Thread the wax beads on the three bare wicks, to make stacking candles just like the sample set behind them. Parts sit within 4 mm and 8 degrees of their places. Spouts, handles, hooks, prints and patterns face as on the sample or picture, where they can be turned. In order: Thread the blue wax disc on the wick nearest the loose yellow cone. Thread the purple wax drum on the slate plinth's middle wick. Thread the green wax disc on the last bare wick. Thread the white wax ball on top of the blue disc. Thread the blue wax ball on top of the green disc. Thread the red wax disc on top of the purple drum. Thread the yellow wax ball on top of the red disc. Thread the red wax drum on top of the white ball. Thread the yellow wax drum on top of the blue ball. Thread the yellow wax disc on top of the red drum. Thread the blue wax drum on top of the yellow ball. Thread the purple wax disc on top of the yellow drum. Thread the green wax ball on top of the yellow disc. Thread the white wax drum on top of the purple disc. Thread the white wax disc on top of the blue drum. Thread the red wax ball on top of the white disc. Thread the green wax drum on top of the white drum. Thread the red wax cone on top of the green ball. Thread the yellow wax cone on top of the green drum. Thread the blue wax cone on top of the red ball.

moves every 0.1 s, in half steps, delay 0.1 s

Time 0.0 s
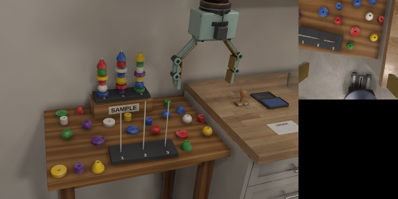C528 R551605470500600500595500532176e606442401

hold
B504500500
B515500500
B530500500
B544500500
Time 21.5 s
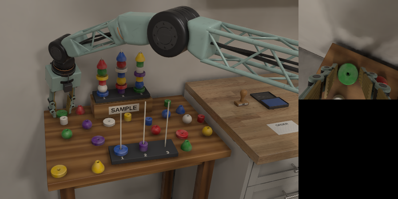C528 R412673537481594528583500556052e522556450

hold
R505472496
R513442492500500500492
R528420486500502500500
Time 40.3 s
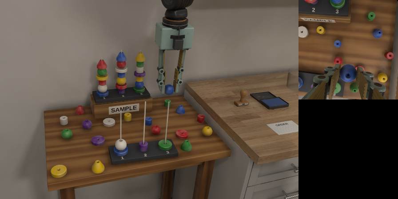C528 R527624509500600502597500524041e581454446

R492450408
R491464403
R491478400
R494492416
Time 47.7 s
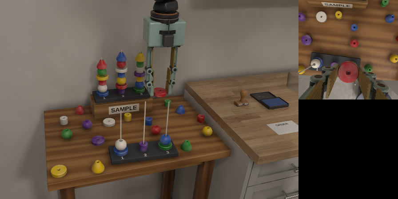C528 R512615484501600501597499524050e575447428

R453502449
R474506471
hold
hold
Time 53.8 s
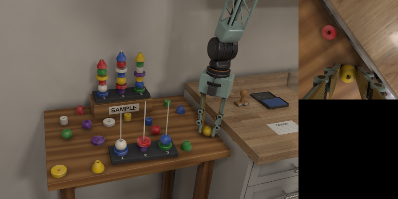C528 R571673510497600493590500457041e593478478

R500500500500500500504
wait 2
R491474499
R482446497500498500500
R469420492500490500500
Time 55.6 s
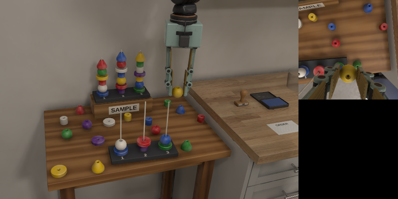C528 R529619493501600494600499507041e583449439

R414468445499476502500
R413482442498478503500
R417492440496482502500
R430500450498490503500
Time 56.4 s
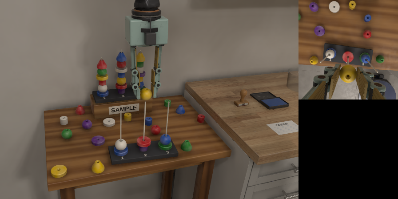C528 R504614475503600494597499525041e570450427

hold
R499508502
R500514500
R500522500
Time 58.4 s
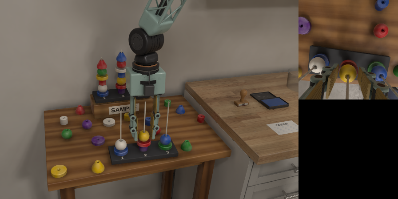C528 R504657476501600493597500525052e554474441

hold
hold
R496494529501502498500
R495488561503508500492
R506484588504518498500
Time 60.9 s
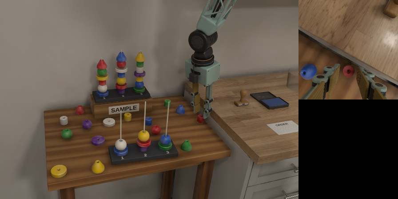C528 R567666536513599511564500423044e587480476

R498500499
hold
R500504500
R500522500
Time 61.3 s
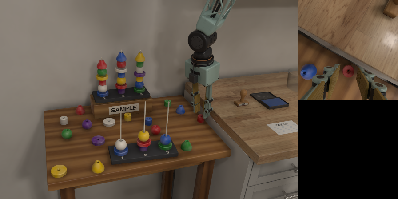C528 R567666536513599511563500423044e586480476

R498540499
R500538500
R501522498500500500481
R500506500
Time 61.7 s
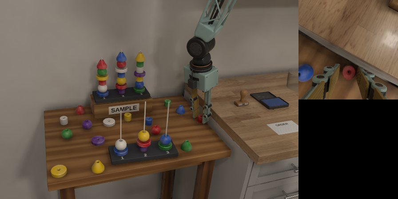C528 R567673535514598511563499423044e584485479

R500504500
hold
hold
hold
R500502500500500500493
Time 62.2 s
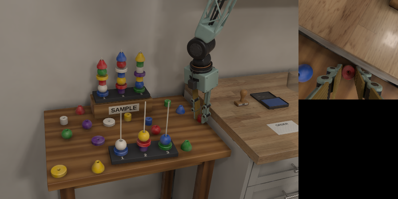C528 R567673535514599511563500423031e584486479

R500502500500500500504
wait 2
R492476497500498500500
R483446493500496500500
R469418485500490500500
R456412478500482500500
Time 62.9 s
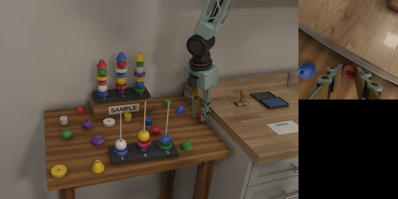C528 R565666534513598512565500424031e585478473

R444414472498474499500
R436416466498470499500
R432424461498468499500
R430430457498468499500
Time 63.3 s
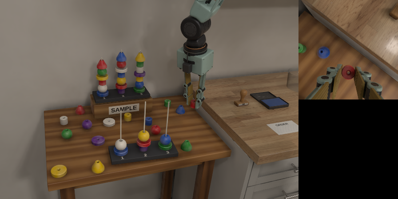C528 R553648528511598514579500438031e582466460

R425436453497468500500
R423442449497468500500
R423448447497468500500
R419454444499468502500
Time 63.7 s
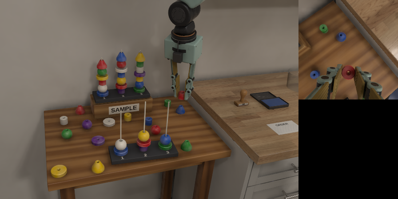C528 R537634518508598517591500458031e578458447

R419460441499468502500
R419464441499468502500
R418470436497468500500
R418476436496468502500
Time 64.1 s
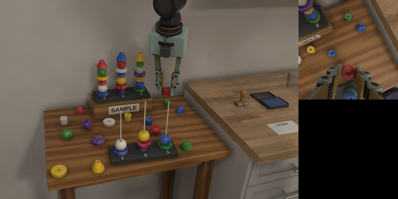C528 R520625505504598518598499481031e573453436

R418480433498468503500
R420482430499468502500
R420488427499468502500
R419494424497468500500
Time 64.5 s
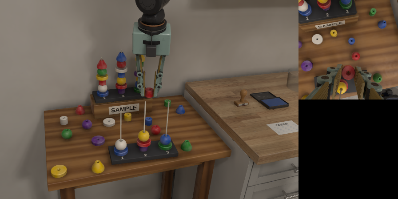C528 R503621490500598518600499505031e567452425

R425498423496472502500
R430502422498478503500
R445504433498486503500
R460504449
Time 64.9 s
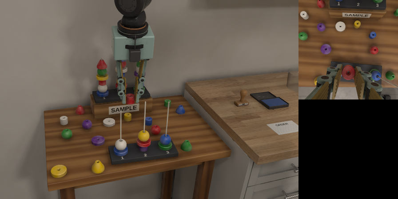C528 R488621474497598518597499523031e560452416

R480504473
hold
R500500500499500502500
hold
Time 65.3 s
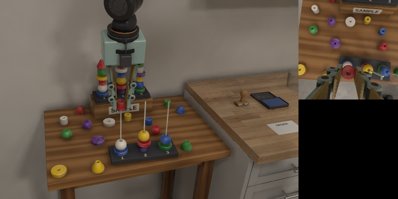C528 R484621469496598517597500524031e559453415

hold
R500506503
R500514503
R500522500
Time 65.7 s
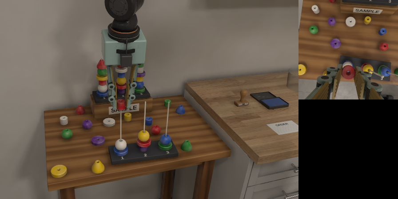C528 R484622469496598517597500524031e558453415

R500526500
R500540500
R500556500
R500566500
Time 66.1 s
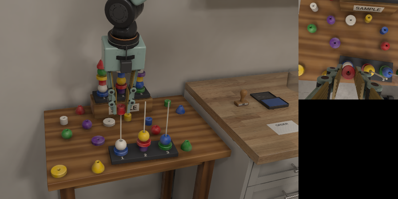C528 R484629469496599517597500524031e554458417

R500570500
R500572500
R501572498
R501564498
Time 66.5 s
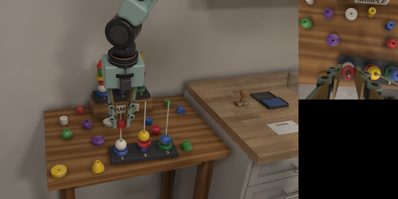C528 R484646469496599517597499524031e547467421

R501556498
R500538500
R499522502500500500510
hold
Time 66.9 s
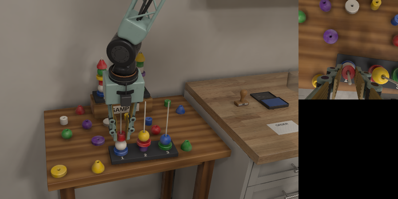C528 R484655469496598517597500524031e543473423

hold
hold
hold
hold
R494498525
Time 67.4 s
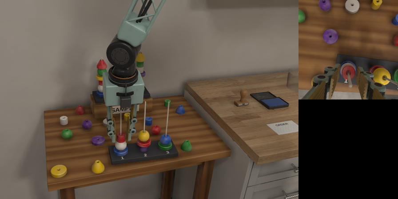C528 R484655469496598517597500524042e543473424

R489494556
R488492585497498500503
R490490599496496499500
R494490607496496499500
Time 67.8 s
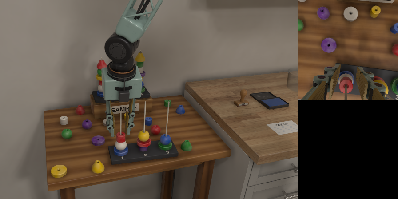C528 R482654482496599516597500525042e545477433

R500494609496496499500
R506498611497494500500
R509502610497494500500
R513510608497494500500
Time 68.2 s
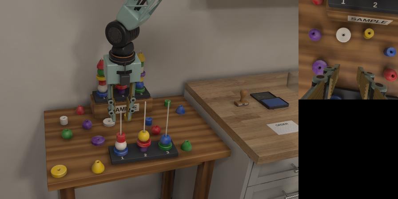C528 R482652505498599511596499529045e549485447

R515520605497494500500
R517536596497496500500
R515550585499498502500
R513556561502498501500
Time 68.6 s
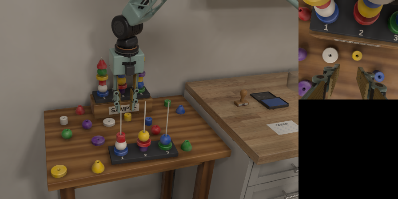C528 R485658526498600506595500532045e551498461

R509550539
R503528517
hold
R500500497
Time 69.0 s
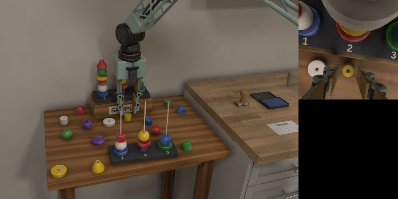C528 R486666533498600506594500533045e551504465

hold
hold
R500500500500500500500
R500510500
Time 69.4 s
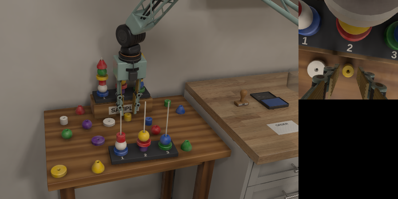C528 R486666533498600507594500533045e551504465

R501530498
R501538498
R500530500
R500512500500500500481
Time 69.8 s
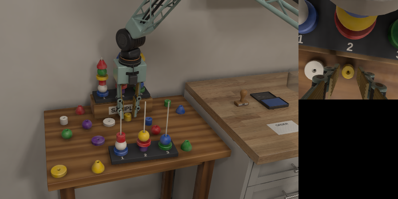C528 R486672533498600506594500533045e550508466

R500506500
hold
hold
hold
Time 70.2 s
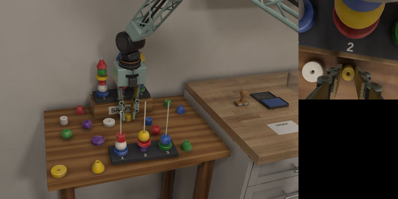C528 R486673533498600506594500533031e550509466

hold
R500500500500500500494
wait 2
R502474497
R506444492
R514414478500504500500
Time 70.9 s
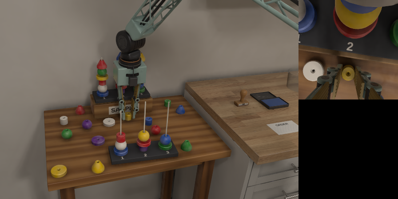C528 R487668532497600507594500533031e551504465

R521406468500508500500
R529406459498514499500
R535408451497518498500
R540414445495520496500
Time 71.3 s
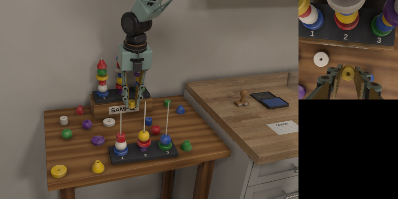C528 R492648524496600508597501524031e558484456

R542418442496520495500
R543422440495520496500
R546426437495520496500
R550430430495520496500
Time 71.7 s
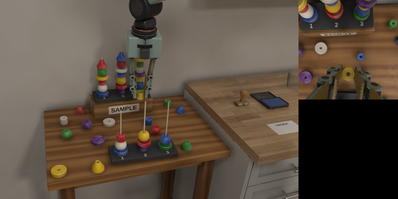C528 R502631512498600508599502510031e566466446

R553438427495520496500
R555446424498520496500
R557452421496520495500
R558464416495516496500
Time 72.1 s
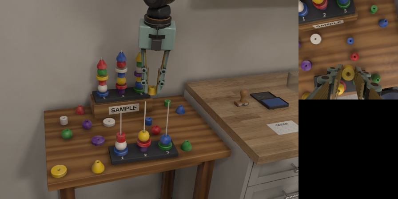C528 R513620496499600509600502496031e575450433

R560476417495512496500
R552488429
R537496448
R520502472
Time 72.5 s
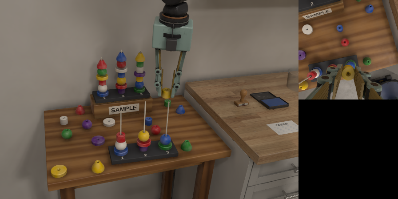C528 R524616481499600509600502491031e582441424

R507502490
hold
hold
R502508501
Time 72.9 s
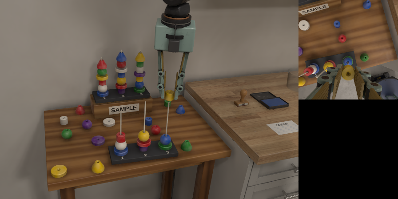C528 R525616480501600507600500490031e582441425

R500516500
R500522500
R500526500
R500538500
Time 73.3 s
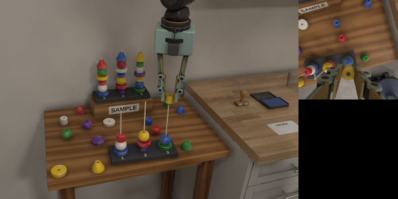C528 R525620480501600507600500490031e579444427

R500556500
R500576500
R499588502
R500596500
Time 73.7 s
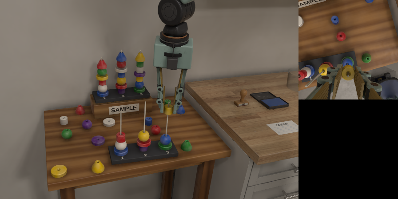C528 R525636480501600506600499490031e572452433

R500592500
R501578498
R501560498
R501536498
